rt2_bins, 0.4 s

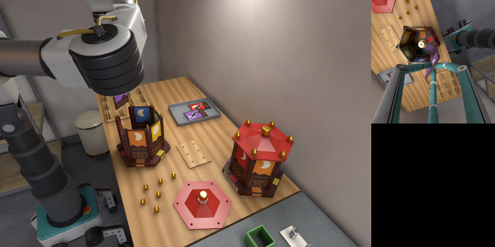R 374 -117 302, 0 0 -100, -55 83 0, 0, tips 0 -8 199, 4 4 198, -4 4 199. Camera 255 -837 674, 38 68 -63, 88 -48 1

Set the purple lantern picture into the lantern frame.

0 129 127 110 127 127 128 233 128 128 128 128 128 128 128 128 128
